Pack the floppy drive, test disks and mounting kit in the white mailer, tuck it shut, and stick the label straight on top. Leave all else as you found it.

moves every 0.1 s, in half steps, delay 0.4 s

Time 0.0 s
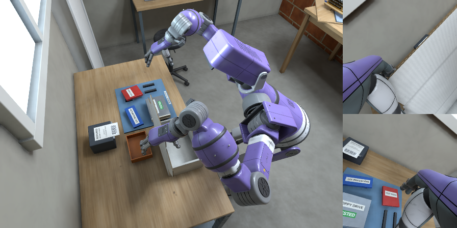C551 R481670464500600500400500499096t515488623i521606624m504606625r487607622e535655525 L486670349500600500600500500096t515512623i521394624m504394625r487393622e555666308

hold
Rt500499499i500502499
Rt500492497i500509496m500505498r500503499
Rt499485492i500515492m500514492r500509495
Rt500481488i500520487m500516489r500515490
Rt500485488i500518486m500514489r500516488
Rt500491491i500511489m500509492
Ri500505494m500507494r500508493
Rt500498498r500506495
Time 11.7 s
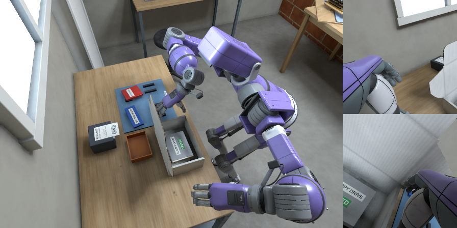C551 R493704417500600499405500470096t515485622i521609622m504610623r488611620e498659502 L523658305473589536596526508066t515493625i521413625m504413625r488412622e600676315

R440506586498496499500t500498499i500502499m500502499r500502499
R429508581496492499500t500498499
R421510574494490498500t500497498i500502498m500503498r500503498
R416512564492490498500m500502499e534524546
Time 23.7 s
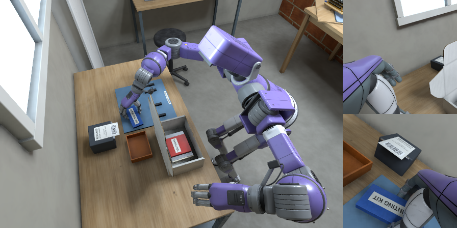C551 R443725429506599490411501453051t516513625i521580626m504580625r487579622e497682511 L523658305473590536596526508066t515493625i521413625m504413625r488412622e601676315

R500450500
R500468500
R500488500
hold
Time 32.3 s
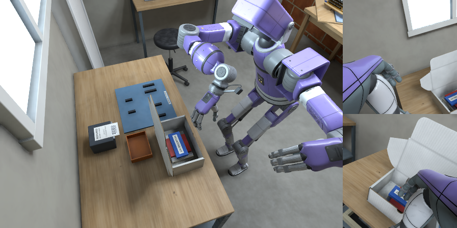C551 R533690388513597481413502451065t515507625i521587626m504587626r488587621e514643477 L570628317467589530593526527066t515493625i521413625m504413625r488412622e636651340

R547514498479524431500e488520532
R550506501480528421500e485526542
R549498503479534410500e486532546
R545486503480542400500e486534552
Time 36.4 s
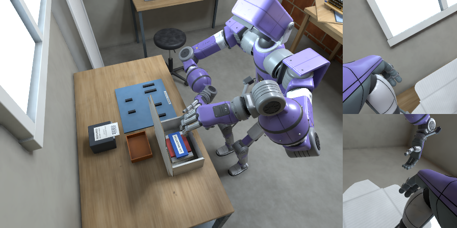C551 R509689393420520444516416448087t515496625i521598626m503598626r488598622e521698505 L509637350465593509593533516066t515493625i521413625m504413625r488412622e596656344

R501512477478504468500t501497499i500502499m500503499r500503500 L409514545489500501500
R501512477478504468500i500501500 L406514547489502503500
R500510479482506471500t500499500e521516467 L414512543491502503500
R500508485489504482500 L446508525
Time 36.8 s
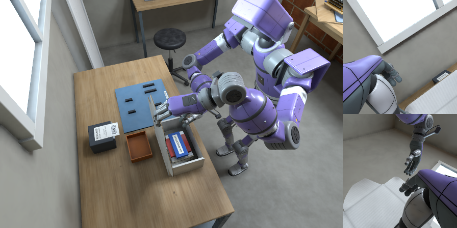C551 R509692388423529444494408461093t514493624i521602625m504601626r487601622e526704497 L489640359464593503593535512066t515493625i521413625m504413625r488412622e581654352

R499502496 L484502505
hold
L502500499
hold
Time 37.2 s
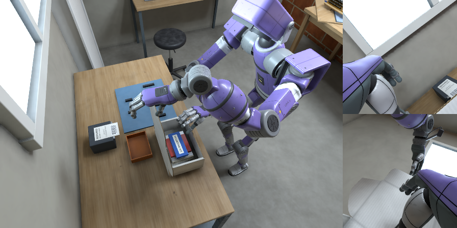C551 R509695384428537441472407476096t515490624i521603625m504603625r487604622e531708491 L470643369464593497593537509066t515493625i521413625m504413625r488412622e569652362

hold
L501500498
hold
L499500498
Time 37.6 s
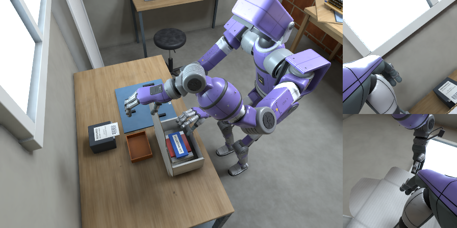C551 R509695383428537441471407476096t515491624i521603625m504603625r487604622e531708491 L470643369463593497592537509066t515493625i521413625m504413625r488412622e569652362

hold
hold
hold
R479492473 L494520500
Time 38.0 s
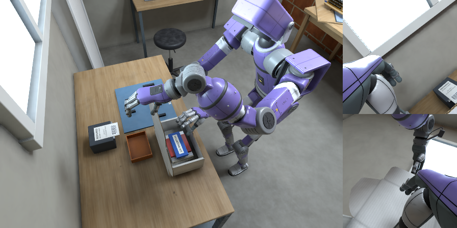C551 R509695383428537441471407476096t515491624i521603625m504603625r487604622e531708491 L470643369463593497592537509066t515493625i521413625m504413625r488412622e569652362

R458486447 L488540498
R458486447 L501546498
R471492464 L522536505
R487494481 L547524516
L564512522e544522465
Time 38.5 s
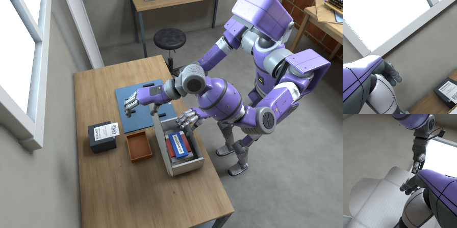C551 R506693380428537441471407477096t515491624i521603625m504603625r487604622e531706486 L469646369463593497592537509066t515493625i521413625m504413625r488412622e569654362

L569508521e546516466
L565510520e542516471
Re494494500 L555516519t500501499
L547520516t500503499
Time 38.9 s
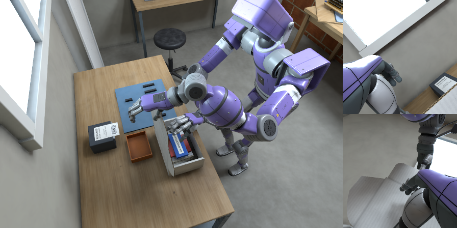C551 R501692373428537441471407476096t515491624i521603625m504603625r487604622e531704482 L475653371462593497592538509065t515493625i521413625m504413625r488412622e576661356

R496502499 L540524512
R494506498 L534530510t501507500
R492512498r499503500 L527536508t501508500
R490520497 L519538506499500496500t501511500
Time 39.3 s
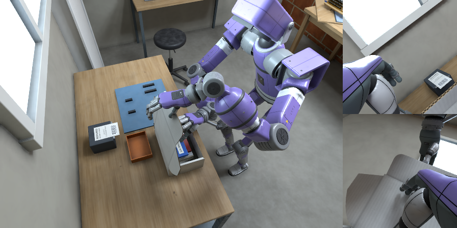C551 R502692373428537441472407477096t515491624i521603625m504603625r488602622e530703482 L488655375462593497592538509062t514489624i521413625m504413625r488412622e584664351

R489526497 L510544503500500492500t502512500
R487526496r498500500 L498544501501500490500t501514500
R484526497 L488542498501500490500t501514499
R489526501t500503500i500497500m500497500r498497500 L483534495501500490500t501512499
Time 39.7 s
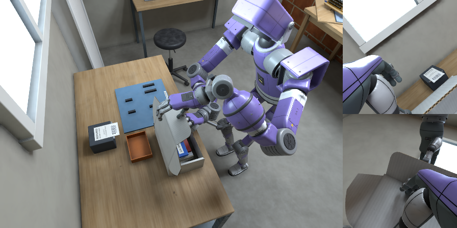C551 R502693373428536441472407477096t515491624i521603625m504603625r489605621e530704482 L495661377463593497592538509059t514487624i521413625m504413625r488412622e590669348

R514520521t500506502i500497501m500498501r499495500 L481524494500500492500
R543508544t500511503i500494502m500496501r500493500e503518539 L485512495t500504500
R562488565503500497500t500519502i500489502m500493500e499518552 L487506496501500498500t499499500
R563472574506500494500t500498499i500500499m500499500e498514556 L485506495501500498500t499496500
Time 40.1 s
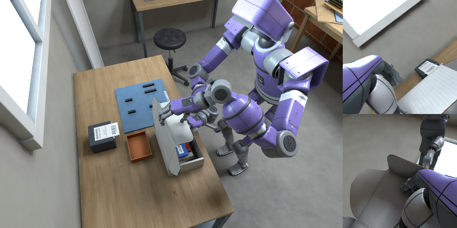C551 R500698373428536441472407477096t515491624i521603625m504603625r488605621e531705482 L495669377469595497595531509069t516497624i521413625m504413625r488412622e589671349

R555462586507500492500t500493497i500502498m500499499r500497500e494508561 L477518493500500494500t498494500
R537466593507500490500t500493498i500502499m500499500e490502566 L472526489500500492500t499494501
R511476595510500488500t500501500i500499500e485492575 L466532490501500490500t498494501
R483484589509502490500t500513501i500493501m500495500e482482580 L466524488500500494500
